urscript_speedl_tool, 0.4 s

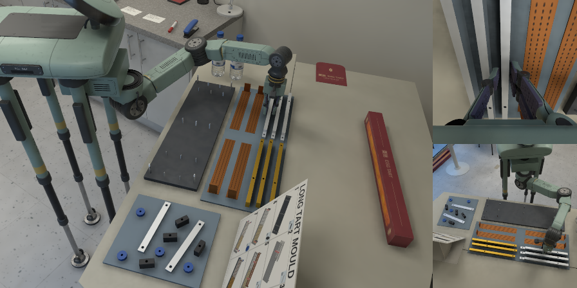R 274 897 1148, 0 100 0, -97 0 25, 22. Base. Camera 933, 4 69 72, 100 -5 0

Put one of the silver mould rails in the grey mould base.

speedl(in_tool([0.000, 0.000, 0.002, 0.00, 0.00, 0.00]), a=5)
rq_move(255)
set_base([0.000, 0.000, 0.000])
